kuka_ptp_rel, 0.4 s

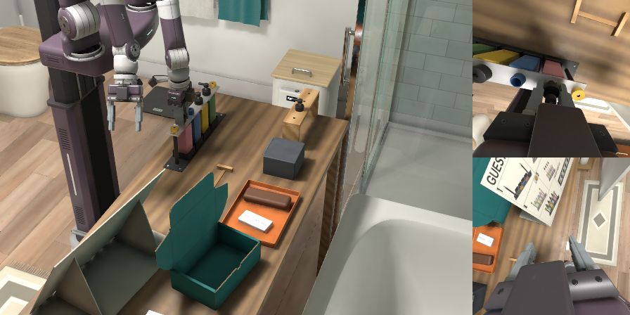R joints 21 -10 62 112 -104 26 151, 314 -390 1094, 18 -52 -83, -95 -32 0, 69. L joints -46 65 -10 102 -1 22 51, 361 -125 974, 1 0 -100, 6 -100 0, 31. Torso joints 881. Base. Camera 1206 -1688 2145, -31 74 -60, 92 38 0

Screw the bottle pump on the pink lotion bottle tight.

L: PTP_REL {A1 -0.06, A2 0.08, A3 0.26, A4 0.02, A5 -0.10, A6 -0.44, A7 -3.30}
L: GRIP(17.3)
